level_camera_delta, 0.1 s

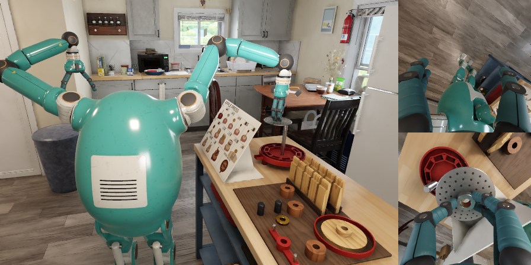R 358 345 1099, 0 100 0, -54 0 -84, 24, tips 0 -20 145, 12 20 146, -12 22 147. L -591 267 1255, 0 100 0, 76 0 65, 126, tips 0 75 145, 12 -74 147, -12 -74 147. Base. Camera 605, 0 36 93, 100 -1 0

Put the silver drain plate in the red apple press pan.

R519499519500500500485t500529486i500479492m500476491 L500500500
